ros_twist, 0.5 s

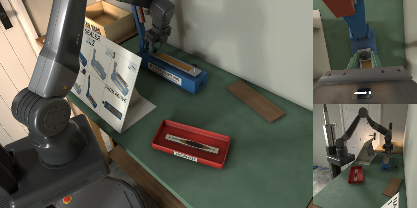R 573 286 104, -8 33 -94, 97 22 0, 37. Base. Camera 144 -604 736, 29 64 -71, 87 -48 -7

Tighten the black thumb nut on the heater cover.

twist: {linear: {x: 0.001, y: 0.000, z: 0.001}, angular: {x: 0.00, y: 0.00, z: 0.87}}
gripper: {position: 0.021}
cmd_vel: {linear: {x: 0.000, y: 0.000}, angular: {z: 0.000}}
